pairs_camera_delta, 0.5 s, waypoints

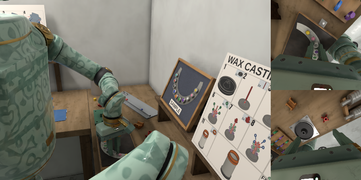R 32 298 402, -1 92 39, -6 39 -92, 110. L -80 224 803, -1 92 39, -83 21 -52, 17. Base. Camera 1394, 1 -92 -39

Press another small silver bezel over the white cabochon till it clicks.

R: position x=+1 y=+0 z=+0 | L: position x=-1 y=+3 z=+2 rotation rx=+0.0 ry=+0.0 rz=-0.2 grip=-17 | base forward=+0 left=+0 turn_left=+0.0
